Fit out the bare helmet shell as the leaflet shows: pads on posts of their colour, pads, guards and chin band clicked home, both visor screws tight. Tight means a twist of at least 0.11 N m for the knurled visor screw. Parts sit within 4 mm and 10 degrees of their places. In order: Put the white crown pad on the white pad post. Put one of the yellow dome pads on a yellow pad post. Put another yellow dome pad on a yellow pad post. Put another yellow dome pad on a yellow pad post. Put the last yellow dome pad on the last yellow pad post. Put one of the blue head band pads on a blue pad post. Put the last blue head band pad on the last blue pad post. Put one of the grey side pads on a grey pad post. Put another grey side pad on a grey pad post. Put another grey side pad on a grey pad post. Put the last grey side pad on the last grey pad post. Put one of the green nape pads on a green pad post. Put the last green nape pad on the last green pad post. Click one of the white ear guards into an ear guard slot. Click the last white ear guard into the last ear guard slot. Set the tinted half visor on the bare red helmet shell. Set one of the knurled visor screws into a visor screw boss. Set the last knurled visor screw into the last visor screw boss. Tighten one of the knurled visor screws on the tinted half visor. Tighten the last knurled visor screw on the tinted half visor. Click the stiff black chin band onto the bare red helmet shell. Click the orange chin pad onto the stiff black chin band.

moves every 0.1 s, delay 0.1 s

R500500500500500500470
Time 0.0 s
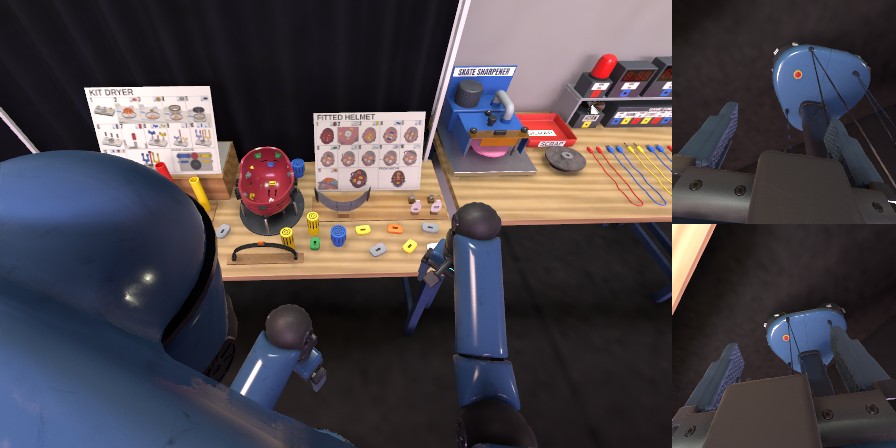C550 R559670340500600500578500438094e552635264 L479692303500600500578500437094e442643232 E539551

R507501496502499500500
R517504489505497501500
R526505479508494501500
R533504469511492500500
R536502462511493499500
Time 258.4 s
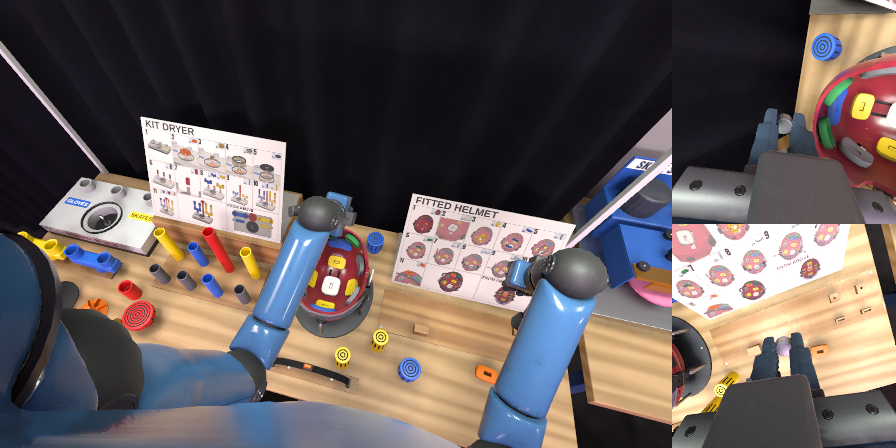C556 R592668321510595531591504459016e559654240 L505677376527578557477562425016e457653272 E514556

R470525505497512526500 L488517490483483488500
R469523503495516528500 L486515487482481486500
R468521501493517528500 L485512485480480485500
R468520500492517527500 L485509484480480485500
R469519499491517527500 L486507485480479486500
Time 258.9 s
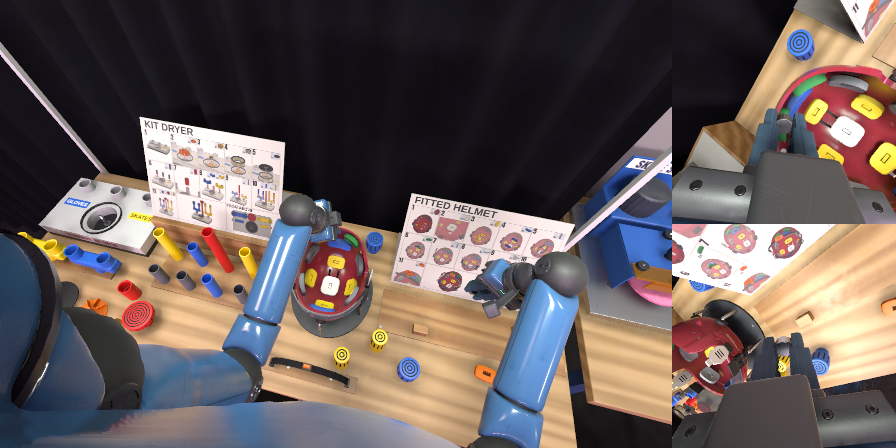C556 R575682324472592526567539437016e558654241 L497686370532586539518535408016e454653273 E514556

R469519498490517528500 L487505484480479486500
R468519498490517528500 L488502483480479486500
R466519499491516528500 L488501483480479487500
R464518500492516528500 L487500483480479488500
R462518500492516529500 L487499483479479488500
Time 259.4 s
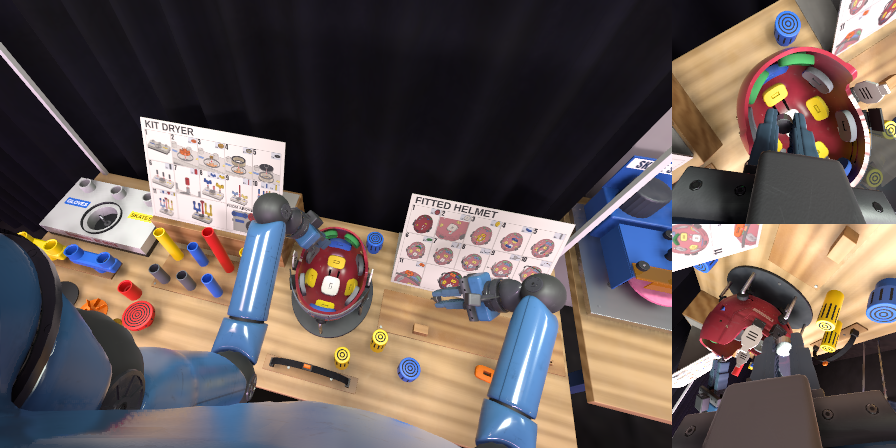C556 R557693324435571526518548414016e557654238 L490688361544588520558490419016e451653272 E514556

R462518500493515529500 L487499483479479487500
R462517500493515528500 L487498484479480488500
R464516500492515528500 L487498485478480488500
R468516501492515527500 L487498486477480488500
R471516501492514525500 L487498487477480489500
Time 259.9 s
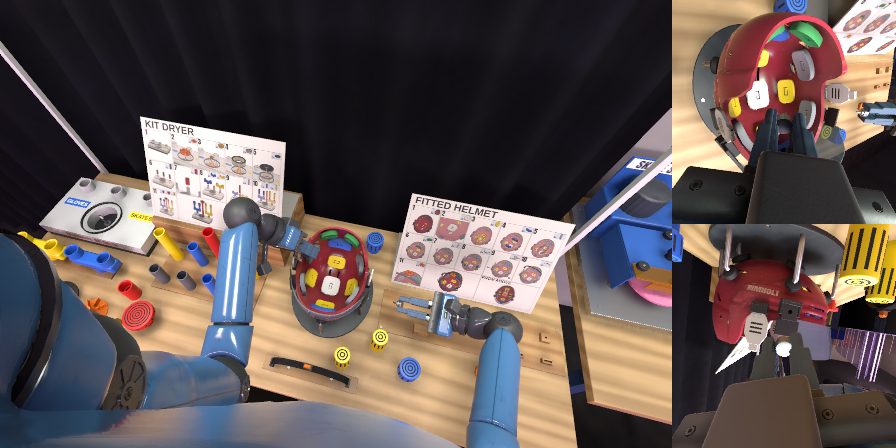C556 R536702324415534540469529410016e555654233 L483687352559580506575448460016e449653270 E514556

R476514501492513521500 L486498488477481489500
R482512503493511517500 L486499489477481488500
R485510504495507513500 L485500490477481488500
R488509505496504508500 L485501491477482489500
R493505503498502504500 L485502494477483489500
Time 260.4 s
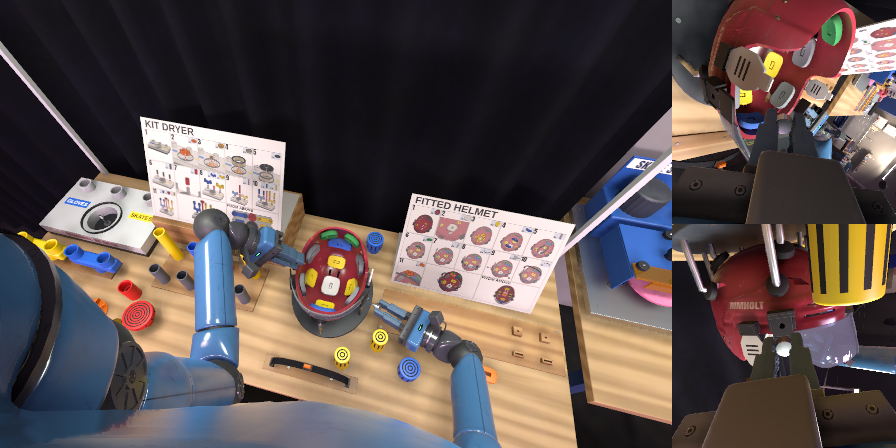C556 R524710326418508556444500417016e554654234 L475687346575566498565426517016e447654268 E514556

R498501501 L485503495476483488500
L484505496476483487500
L483508497476484487500
L483510498476485487500
L483512499475485486500
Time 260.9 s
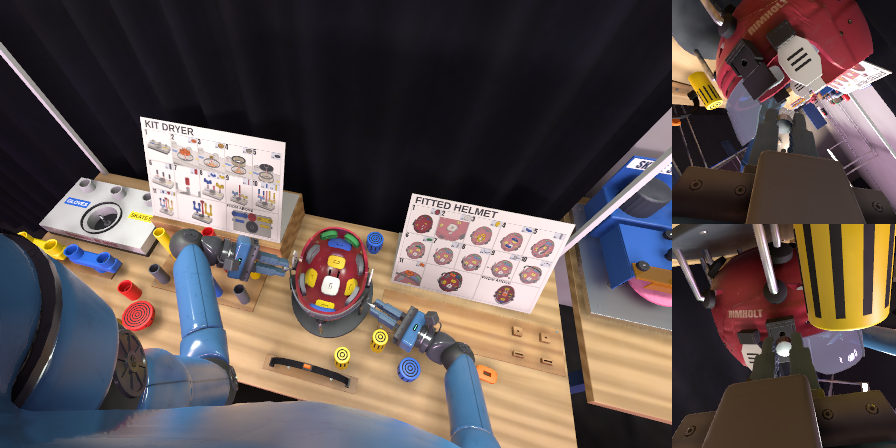C556 R522711326418506558442496418016e555654235 L466689343589545500534434567016e443653270 E514556

R500500500 L485516500475486485500
L486518500476487486500
L488520500476488486500
L491521499478490487500
L496519498481492489500
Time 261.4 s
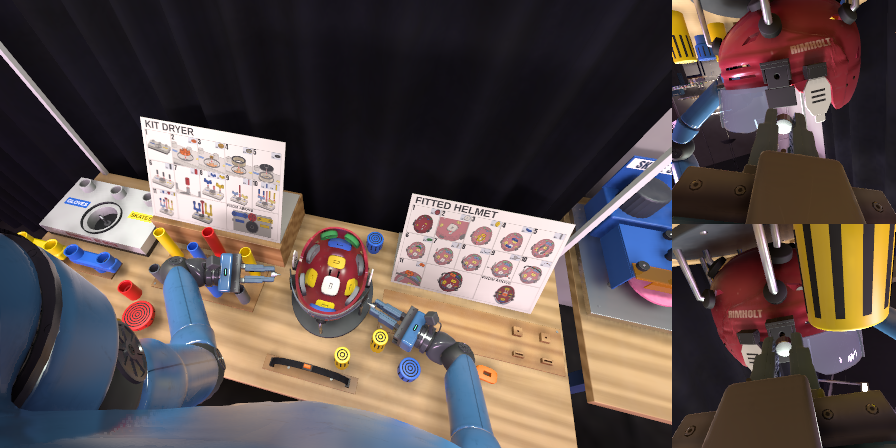C556 R522711326418506558442496418016e555654235 L457698343598519509497470595016e437652276 E514556

L500518497484494491500
L505516497488496493500
L507512498492498495500
L505506499495500498500
L502502499498500500500
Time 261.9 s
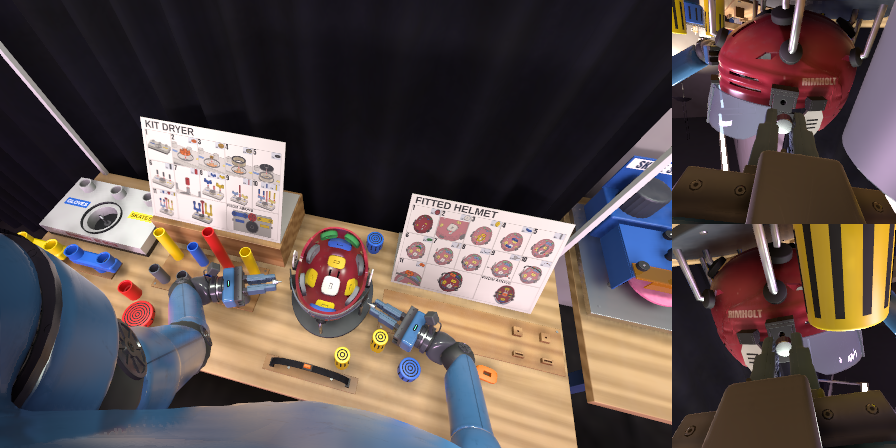C556 R522711326418506558442496418016e555654235 L458708342599506516484498599016e431648284 E514556

hold
hold
hold
hold
L500500501
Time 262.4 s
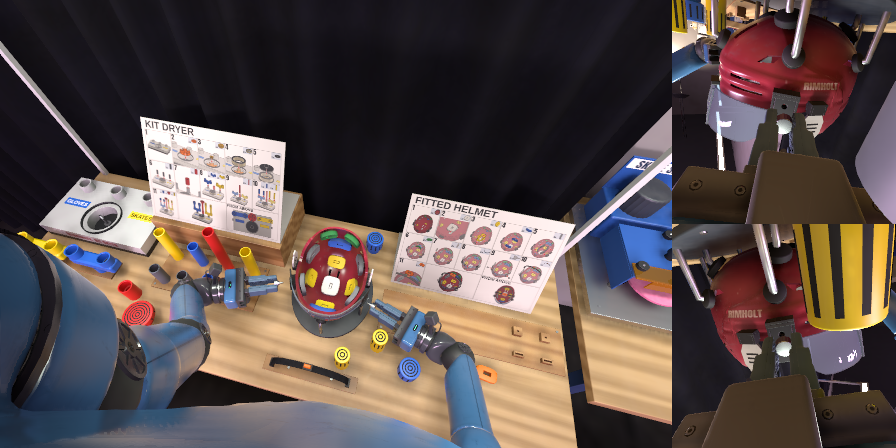C556 R522711326418506558442496418016e555654235 L458708341599506516484500599016e431648285 E514556

R499499500 L499500501
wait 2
R500500500
hold
L503500500
R502500501499501500500 L509501499
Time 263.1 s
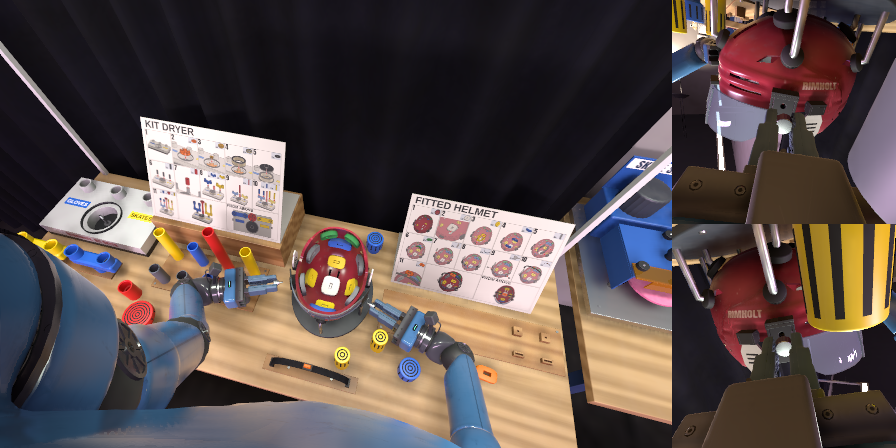C556 R522711326418506558442496418016e555654235 L458708342599506516484500599016e431648285 E514556

R501500502 L511500499
R498500503 L508499500
R496499503 L506500500
R496499503 L505500501
R496500502 L504500501
